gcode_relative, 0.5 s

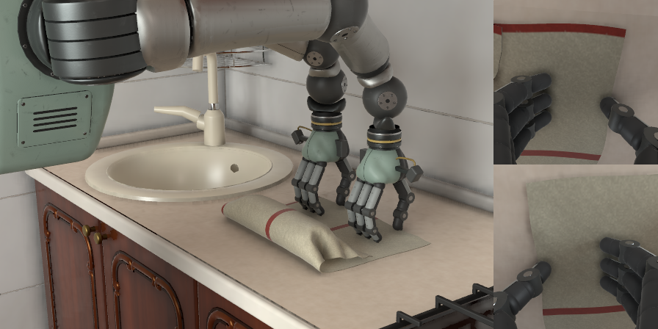R 652 -80 18, 0 -1 -100, -100 -1 0, 51, tips 0 -35 145, 23 33 147, 0 33 146, -23 33 146. L 658 92 18, 0 -1 -100, 100 1 0, 51, tips 0 35 145, 23 -33 146, 0 -33 147, -23 -33 147. Base. Camera -284 -1121 519, 51 82 -27, 84 -54 -2

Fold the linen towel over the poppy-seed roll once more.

T1 G91 G1 X0.4 Y-0.8 Z-0.1 A0.0 B0.0 C0.0 S38.8
T1 M100 (thumb) 0.0 6.9 0.0
T1 M100 (index) 0.0 -8.7 -0.1
T1 M100 (middle) 0.0 -6.9 -0.3
T1 M100 (ring) 0.0 -5.7 -0.3
T2 G91 G1 X0.0 Y0.0 Z0.0 A0.0 B0.0 C0.0 S38.0
T2 M100 (thumb) 0.0 -7.4 0.0
T2 M100 (index) 0.0 6.7 -0.2
T2 M100 (middle) 0.0 7.7 -0.3
T2 M100 (ring) 0.0 7.2 -0.1
